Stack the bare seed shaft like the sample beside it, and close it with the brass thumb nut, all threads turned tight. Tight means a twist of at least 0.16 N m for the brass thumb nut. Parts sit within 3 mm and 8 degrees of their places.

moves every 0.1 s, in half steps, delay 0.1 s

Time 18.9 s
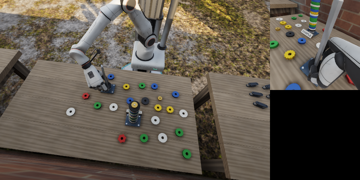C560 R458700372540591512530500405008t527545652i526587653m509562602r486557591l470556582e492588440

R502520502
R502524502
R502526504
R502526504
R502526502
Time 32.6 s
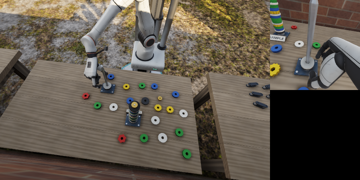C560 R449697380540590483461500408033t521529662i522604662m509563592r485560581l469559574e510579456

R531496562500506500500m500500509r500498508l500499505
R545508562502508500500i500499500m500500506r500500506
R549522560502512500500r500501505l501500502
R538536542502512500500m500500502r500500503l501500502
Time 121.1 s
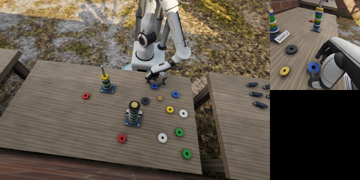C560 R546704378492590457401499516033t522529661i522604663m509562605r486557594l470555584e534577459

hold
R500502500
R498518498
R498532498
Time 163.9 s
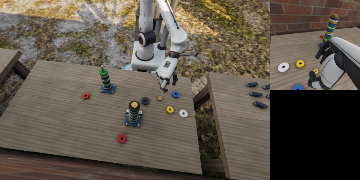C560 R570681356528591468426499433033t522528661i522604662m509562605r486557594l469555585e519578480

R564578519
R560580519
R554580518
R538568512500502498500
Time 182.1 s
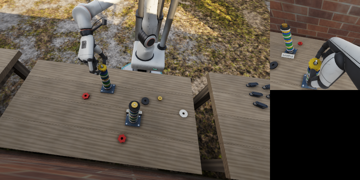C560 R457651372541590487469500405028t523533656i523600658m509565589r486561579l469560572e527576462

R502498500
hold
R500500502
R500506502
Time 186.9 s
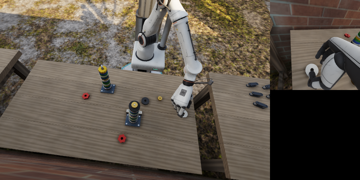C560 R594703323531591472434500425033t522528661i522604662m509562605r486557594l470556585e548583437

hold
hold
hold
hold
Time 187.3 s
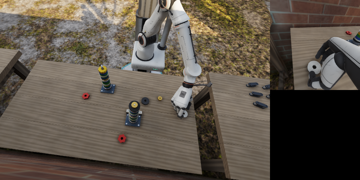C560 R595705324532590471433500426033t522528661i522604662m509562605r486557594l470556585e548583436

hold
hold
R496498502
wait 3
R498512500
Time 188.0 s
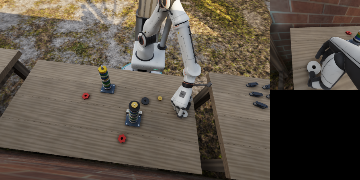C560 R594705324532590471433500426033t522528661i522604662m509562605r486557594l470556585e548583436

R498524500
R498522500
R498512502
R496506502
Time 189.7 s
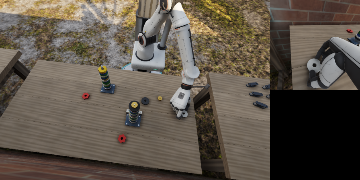C560 R594710324532590471433500426028t523531658i524600657m509561598r486557588l470557579e550584434

R500496502m500500496r500501496l500501497
Rm500500496r500501496l500501497
R498494500
R498490500m500500496r499501496l500501497
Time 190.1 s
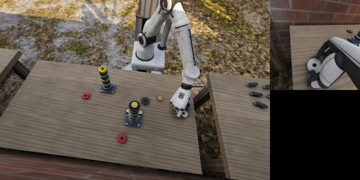C560 R594710324532590471433500426028t523531658i524600657m509561594r486557584l470558575e550584434

R492474500
R484450502500498500500m500501497r499501497l500501498
R470430502500494500500m500502498r500502498l500501498
R454418502502492500500
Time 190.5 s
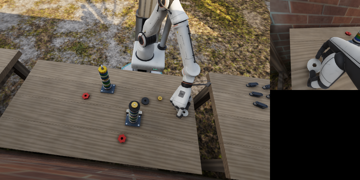C560 R589698324532590472435500424029t523531658i524600657m509563590r486559580l469559572e545581440

R438414503502492500500
R432418505500492500500t501510497m500501499r499502499
R426424509500494500500
R422432515500494500500
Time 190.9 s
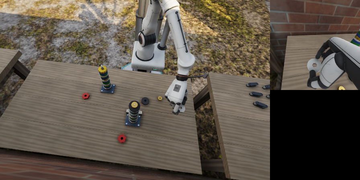C560 R577682325534590474439500421030t523531658i524600657m509564589r485561579l469560572e534577454

R418434517
R414442521500498502500
R412448525
R412452527
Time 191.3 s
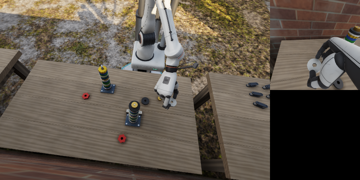C560 R558669329535590474441500419030t523531658i524600657m509564589r485561579l469560572e529577469

R410454531502502502500
R410458533502504502500
R408458533
R408460533500504500500
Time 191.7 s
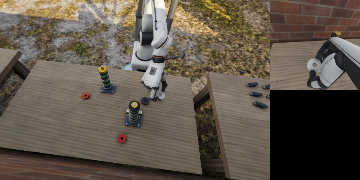C560 R538659336534590474439500421030t523531658i524600657m509564589r485561579l469560572e530578483

R408462531
R408462531502504502500
R408460529
R410458527502502502500
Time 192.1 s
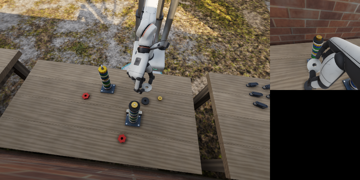C560 R515649343534590473437500422030t523531658i524600657m509564589r485561579l469560572e536580489

R408456527
R406456527
R406458529
R408462531502498502500
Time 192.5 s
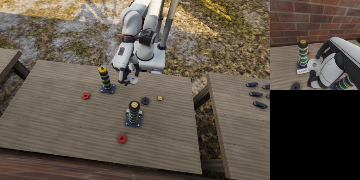C560 R495640350534590473437500422030t523531658i524600657m509564589r485561579l469560572e542580486

R406466535500494502500
R406474539502492502500
R406480545502490502500
R410486549502488502500t501511496i501493498
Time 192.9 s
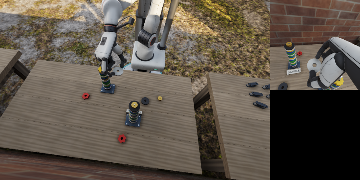C560 R475634359535590475443500418030t523531658i524600657m509564589r485561579l469560572e544578477

R412496553502488500500
R414508555502486500500
R430520547500488500500
R454530532502492500500
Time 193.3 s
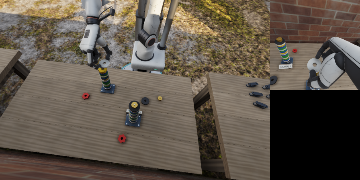C560 R458636370537590478450499413029t523532657i523602657m509564589r485561579l469560572e538577468

R476528516502494500500
R492516506
hold
hold
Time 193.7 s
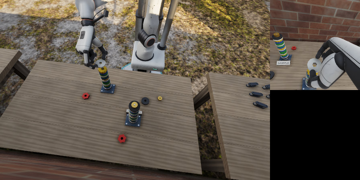C560 R456639372538590479452500412029t523532657i523602657m509564589r485561579l469560572e535577466

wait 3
R502500500
hold
R502500500
hold
hold
R500508500500504500500
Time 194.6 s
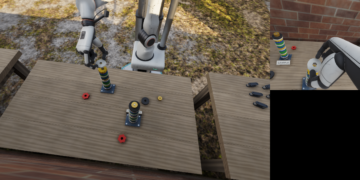C560 R457639372538590479452500412029t523532657i524602657m509564589r485561579l469560572e535577466

R500516502500506500500
R502522502500504500500
R502524500
R500524500
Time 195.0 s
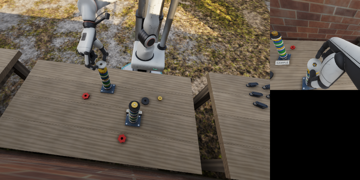C560 R457643372537590478449500414029t523532657i524602657m509564589r485561579l469560572e536577467

R500526500
R500526502
R500524500
R500514500
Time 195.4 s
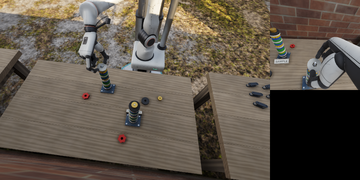C560 R457650372537590478449500414029t523532657i524601657m509564589r485561579l469560572e535577466

hold
hold
R502502500
R502504500
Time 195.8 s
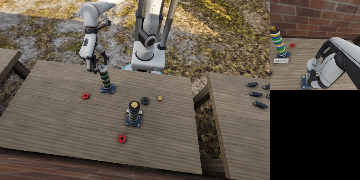C560 R457650372537590478449500414029t523532657i524601657m509564589r485561579l469560572e535577466

hold
R500502500
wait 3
Rt500505499i500495499
R496498502500502500500t501500500i500499500
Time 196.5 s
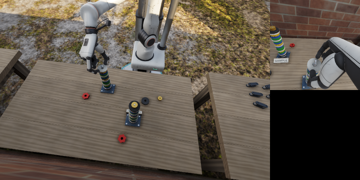C560 R457651372537590478449500414029t523532657i523602657m509564589r485561579l469560572e535577466

R480484512500506500500t500499502i500501502
R468468522500510500500t497499503i499502504
R480450518500518500500t498497504i499503505m500499503r500499502l500499502
R504440504500524500500t498498502i499502503m500499508
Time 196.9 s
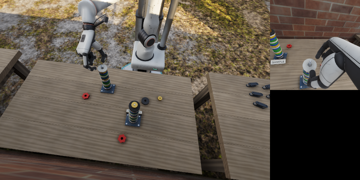C560 R452644375535590475442500419032t522531660i522604661m509564589r485561579l468559572e537577467

R528438488500530502500t500498501m500499508r500497509l501497507
R544446472502534502500m500500509r500498506l502496506
R556466454502532500500m500500508r501496507l501498508
R561490439500526500500m500499507r501498505l501499505
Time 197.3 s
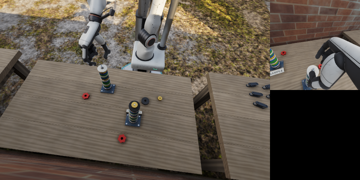C560 R460633369528591468424501435033t522529661i522604662m509563600r486557587l469555580e547579476

R565518431498518500500m500499505l500501504
R565540431498514500500r500500503l501500503
R567556435500512500500r499501502
R568564443500510500500r499501502
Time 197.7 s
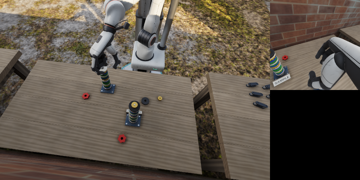C560 R476642352523591465416500445033t522529661i522604662m509562605r486556592l470555585e544580483

R570566457498510500500
R574568471498512498500r500501501
R574564485498514498500
R570560495500514498500
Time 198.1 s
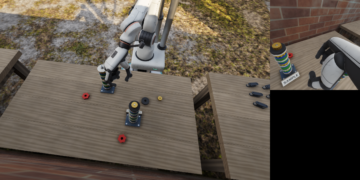C560 R490655346520591463412500452033t522529661i522604662m509562605r486557594l470556585e538580486

R568558499500516498500
R566558503500520498500
R566560507500522498500
R568566507500526500500
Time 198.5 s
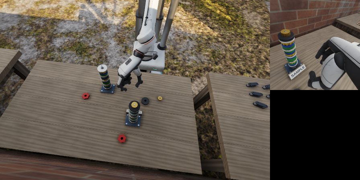C560 R507670347513590460405500468033t522529661i522604662m509562605r486557594l470556585e532579486

R570574505500530500500
R568582501500534498500
R562586499502536498500
R556592496502536498500
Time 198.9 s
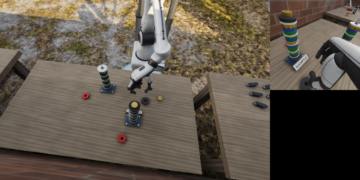C560 R521688347502590457400499494033t522529661i522604662m509562605r486557594l470556585e529577469

R548592494502534498500
R532580496502526496500
R518564498500514496500
R506536500500506498500
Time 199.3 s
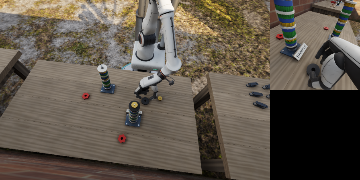C560 R527703346495590457400499510033t522529661i522604662m509562605r486557594l470556585e536578447

hold
hold
hold
hold
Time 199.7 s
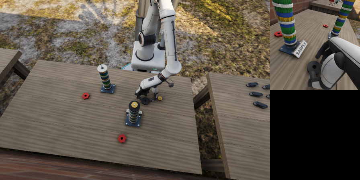C560 R527704346495590457401500511033t522529661i522604662m509562605r486557594l470556585e537578446

hold
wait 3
R498516502
R498530502
R498528502
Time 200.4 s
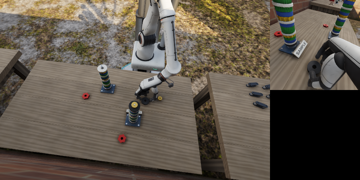C560 R527708346495590458401500511033t522529661i522604662m509562605r486557594l470556585e538579443

R498514502
R500506502
hold
hold
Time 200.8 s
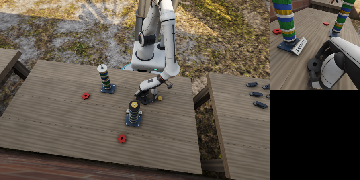C560 R527710346496590457401500510033t522529661i522605662m509562605r486557594l470556585e538579442

hold
R498500500
hold
Rt500499501
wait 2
Rt500504499i500496499m500500499r500500499l500500499
Rt500508498i501492498m500500496r500500496l500500496
Rt501512497i502489497m500499495l501500496
Rm500500495r500500496l501501496
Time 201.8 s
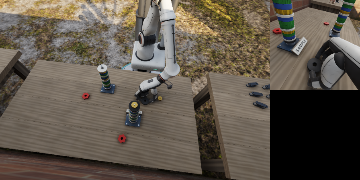C560 R527710346495590457401500510031t522530660i522603662m509562602r486557590l470556582e538579442

R498498502m500500495r500500496l501501496
Rt500510498m500500496r500500496
R500494500m500500496r500501496l501501497
R500490500m500500496r500501496l500501497
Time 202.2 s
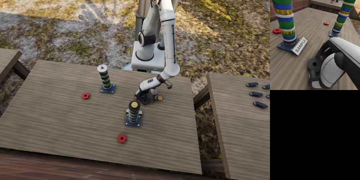C560 R527710346495590458401500511030t522530660i523603662m509561596r486557586l470557578e538579442

R494474502500502500500
R484452506500506500500m500500496r499501496l500501497
R472434512500510500500
R458424516500514500500t502510498m500501497r499501497l500501497
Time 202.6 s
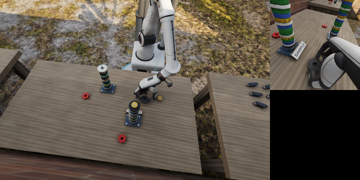C560 R523698348493590458401500516031t522530661i523603662m509562591r486558581l469558574e535578449

R444418520500520500500m500502498r500502498l500501498
R438420523500522500500
R438426521500522500500
R436426521500522502500m500501499r499502499
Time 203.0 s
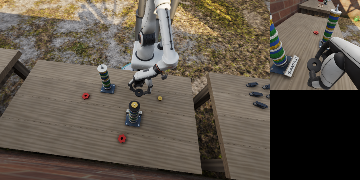C560 R511683352488590459404501529031t522530661i523603662m509564590r486560580l469559572e531576461

R432426523500522502500
R432426523500522502500
R434426523500522502500
R434426521502518502500
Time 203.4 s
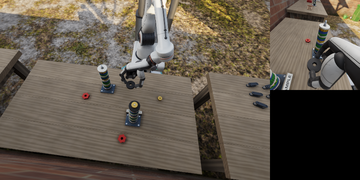C560 R496666357482590461410501544032t522530661i523603662m509564589r485561579l469559572e530577469

R436424521502514502500
R438420521500512502500
R438422523500508502500
R438424523500506502500
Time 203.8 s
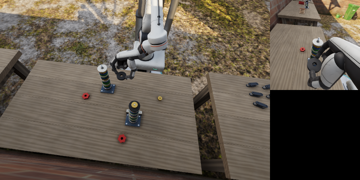C560 R481647363480591463414501551032t522530661i523603662m509564589r485561579l469559572e531577475

R432430525500510504500
R422438529500514504500
R420458529500514502500
R420476529500516502500
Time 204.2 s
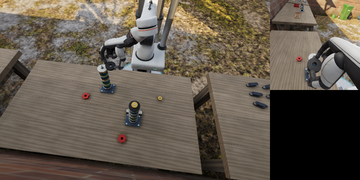C560 R464636369476591465419501558032t522530661i523603662m509564589r485561579l469559572e533577477

R434500523500516502500
R458520512500512504500
R478524506
R492512502502502502500
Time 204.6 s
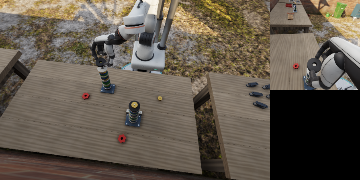C560 R456639372473590467423500564032t522530661i523603662m509564589r485561579l469559572e533577474

hold
hold
hold
R502508500500498500500
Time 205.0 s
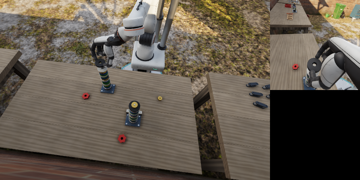C560 R456639372473591467423500564032t522530661i523603662m509564589r485561579l469559572e533577474

R504518500500496500500
R504522502
R502520502
R500520500
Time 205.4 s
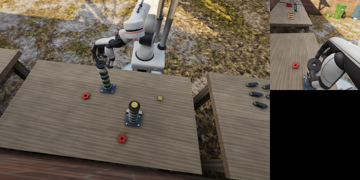C560 R457643372474591467422500562032t522530661i523603662m509564589r485561579l469559572e533577474

R500522500
R500522500
R500520502
R500512502
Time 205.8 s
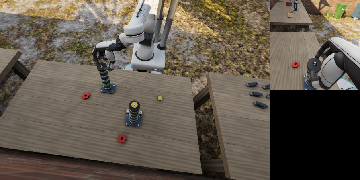C560 R457648372474591467422500562032t523530661i523603662m509564589r485561579l469559572e533577473

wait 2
Rt500505499i500495499
R500498502t499500500i500499500l500500501
R504484506t499499502i500501502l500500501
R506468510t498499503i500502504l501500500
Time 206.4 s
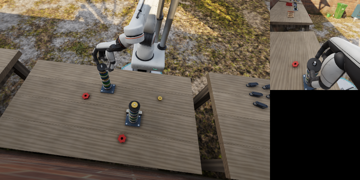C560 R457648372474591467422500562033t523529661i522604662m509564589r485561579l468559572e533577474

R508458512t500499503l501500500
R508460510t500498502i499501502m500498507r500500504l500499502
R504476506m500499508r500499506l501496505
Ri499501500m500499508r501497510l501498505
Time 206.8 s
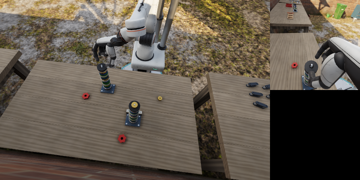C560 R459639374474591467422500562035t522527664i522605666m509563594r485561582l468558575e534578477

Rm500500508r500497508l502498508
Rm500499507r500500505
R504500502t500502495i501498495m500499507r500499505l501499506
R524504508500498500500t501508490i502492490
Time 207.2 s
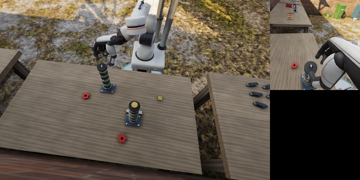C560 R458640374474591467422500562036t522527664i521606666m509562603r486558590l470556582e534578477

R546512512502496498500t500504497i500499500
R570526507504496498500t500503499i500497500m500500498r500500499l500500499
R586542499506494496500t501500497i501498497m499500500r500500501l500500501
R594550491506492494500t501501496i501497494m500500501
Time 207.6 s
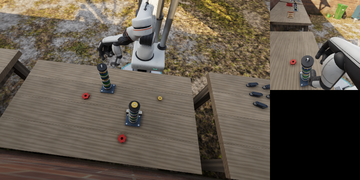C560 R473645375475592468420499560026t522533658i523600660m509562604r486557593l470555584e533578482

R592552487508492492500t501501497i501499496r500500501l501500501
R590554483510490492500t500502499i500497499
R592558481512486490500
R588558477512480488500
